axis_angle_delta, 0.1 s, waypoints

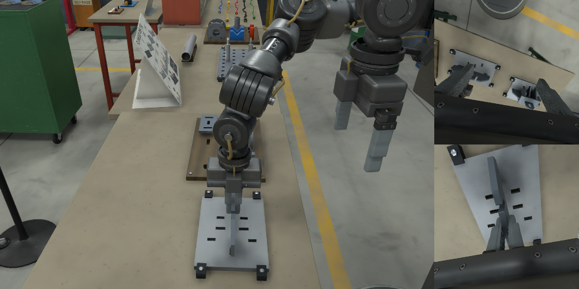R 592 -4 919, 0 0 -100, -99 13 0, 8. L 423 141 1172, 0 0 -100, 0 100 0, 110. Camera 684 610 1482, -8 -84 -54, -100 9 0

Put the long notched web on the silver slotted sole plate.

right position: 0.0 0.0 -0.1; rotation: -0.11 0.52 -0.85 0.2; gripper: 0.0
left position: -0.1 0.0 0.0
